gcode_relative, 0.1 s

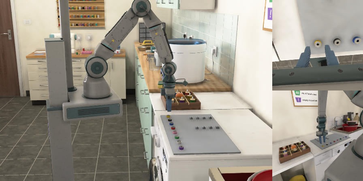R 440 -94 61, 0 0 -100, -25 -97 0, 35. Base. Camera -198 -1643 624, 27 93 -27, 96 -28 0

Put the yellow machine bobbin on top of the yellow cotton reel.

G91 G1 X0.0 Y0.0 Z-1.2
